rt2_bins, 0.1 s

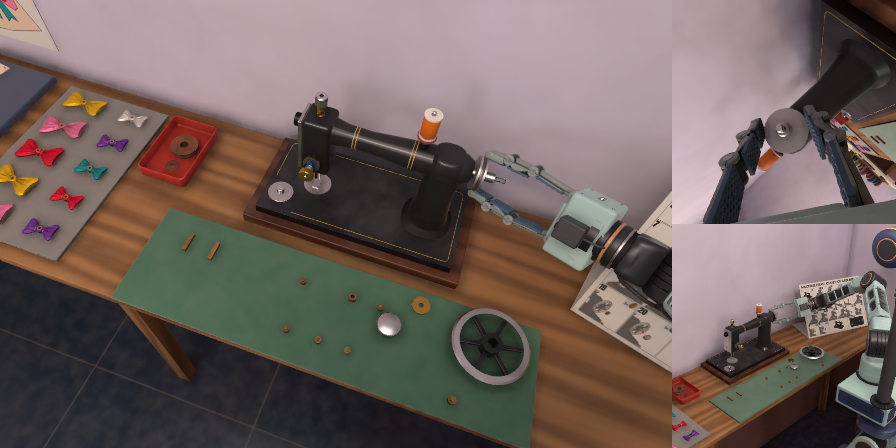R 665 -94 188, 49 85 -21, -50 7 -87, 53. Base. Camera 143 31 750, 53 12 -84, 30 -95 6

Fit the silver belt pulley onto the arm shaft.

0 128 129 128 128 128 128 176 128 128 128
